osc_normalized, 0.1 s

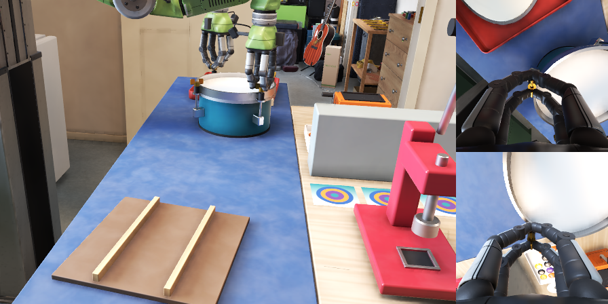R 624 -102 149, 0 0 -100, 30 96 0, 0, tips 18 -5 145, 18 4 145, -18 5 146, -18 -8 145. L 490 100 149, 0 -1 -100, 82 -58 0, 0, tips 18 5 145, 18 -4 145, -18 -6 146, -18 7 146. Base. Camera 625 -1258 459, -6 92 -40, 100 8 4

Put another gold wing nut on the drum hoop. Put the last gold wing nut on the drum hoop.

[0.006, 0.005, 0.002, -0.001, -0.003, -0.342, 1.00, 0.000, 0.000, 0.000, 0.000, 0.000, 0.000, 0.000, 0.000, 0.000, 0.000, 0.000, 0.000, 0.002, -0.009, 0.000, -0.003, 0.004, -0.347, 1.00, 0.000, 0.000, 0.000, 0.000, 0.000, 0.000, 0.000, 0.000, 0.000, 0.000, 0.000, 0.000, 0.000, 0.000, 0.000]
